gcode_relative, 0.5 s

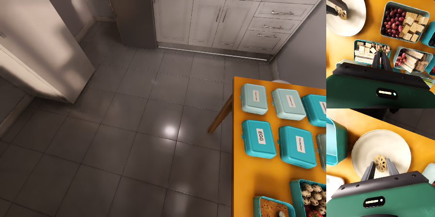R 316 229 30, 0 0 -100, -65 76 0, 39. L 394 435 128, 0 0 -100, -17 99 0, 7. Base. Camera -140 662 650, -23 42 -88, 91 41 -5

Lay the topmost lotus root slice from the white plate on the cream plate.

T1 G91 G1 X0.0 Y0.8 Z-10.5 A-0.1 B0.1 C0.0 S56.0
T2 G91 G1 X0.0 Y0.1 Z-2.2 A-0.1 B0.2 C15.5 S0.0
